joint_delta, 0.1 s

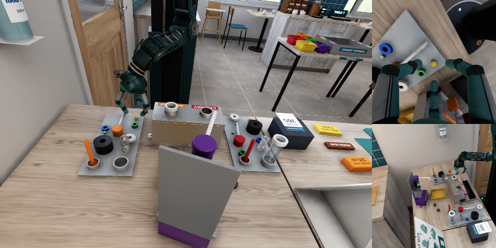R joints 31 -19 110 -29 -62 -131, 256 -163 60, 0 0 -100, -30 95 0, 57, tips 0 -37 152, 32 18 153, -32 18 152. Torso joints 802. Base. Camera 898 -80 505, -77 15 -62, 12 99 10

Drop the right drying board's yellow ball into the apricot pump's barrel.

R500505472494520512487t500508500i491496500m507495500 B500500500
